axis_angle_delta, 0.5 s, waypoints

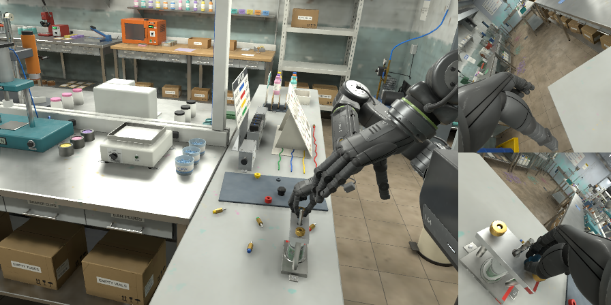R 453 -109 147, 5 1 -100, 100 1 5, 6, tips 13 31 104, 20 48 106, 5 50 105, -9 37 47, -18 35 43. L 485 301 455, 0 0 -100, -100 0 0, 81, tips 13 10 103, 18 -89 104, 3 -90 105, -11 -90 102, -24 -88 86. Base. Camera 665 771 719, 0 -91 -41, -100 -3 5

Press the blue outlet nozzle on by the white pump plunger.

right position: -0.1 -0.1 -0.7; rotation: -0.15 0.99 -0.04 0.6; gripper: 0.0; thumb: 0.3 2.4 -1.1; index: -0.2 -1.2 -0.5; middle: 0.0 -1.2 -0.5; ring: 0.0 -0.1 0.1; little: 0.0 0.0 0.0
left position: 0.1 -0.1 0.0; rotation: 0.82 0.57 0.00 0.1
base: 0.0 0.0 0.0
